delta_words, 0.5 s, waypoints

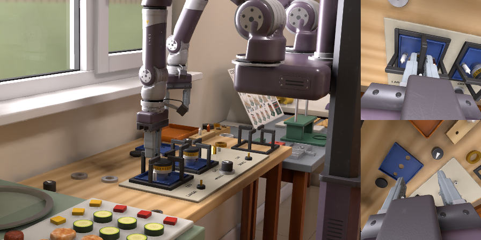R -4 372 1964, 0 100 -1, 91 0 41, 65. L -65 429 1580, 1 100 -1, 48 0 88, 18. Base. Camera 514, 1 21 98, 100 -3 0

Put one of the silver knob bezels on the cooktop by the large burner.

R away 1 L left 52 up 22 near 4 tipaway 0 B500500500
